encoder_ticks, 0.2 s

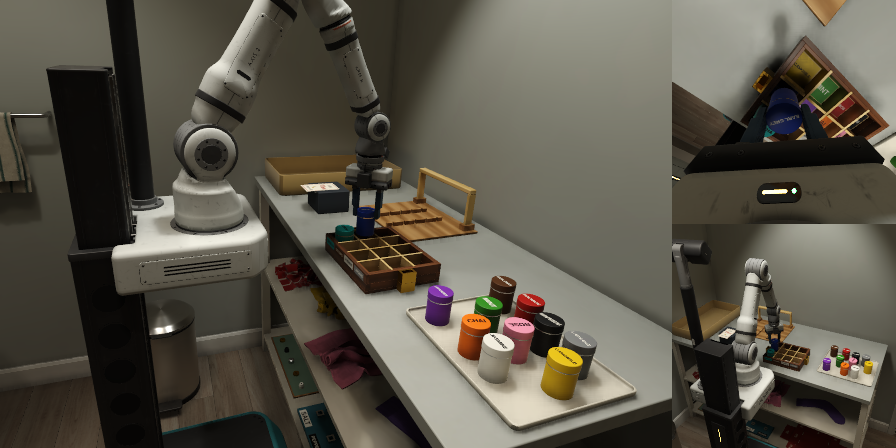R joints -5 25 129 0 27 -40, 458 38 112, 0 0 -100, 71 -70 0, 48. Torso joints 591. Base. Camera -27 -955 497, 35 87 -36, 93 -36 4
1985,2327,3513,2044,2353,1597,48,591,0,0,2048

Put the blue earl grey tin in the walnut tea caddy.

1985,2347,3515,2044,2330,1597,43,591,0,0,2048
